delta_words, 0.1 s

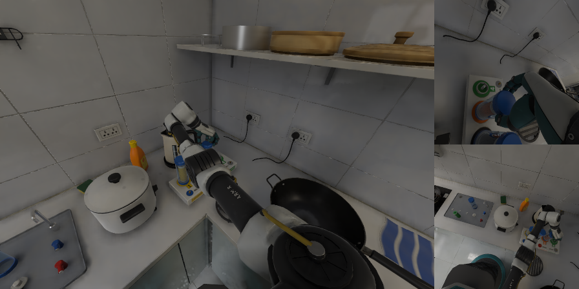R -40 463 652, 0 100 0, 97 0 25, 49, tips 16 14 124, 24 78 125, 7 79 125, -10 43 55, -22 42 51. Base. Head -45 34. Camera 1465, 1 58 81, 100 -3 0

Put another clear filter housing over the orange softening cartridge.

R right 1 down 2 near 1 tipaway 0 close 15t500507500i500496500m500497500r500500500l500500500 B500500500 E500500
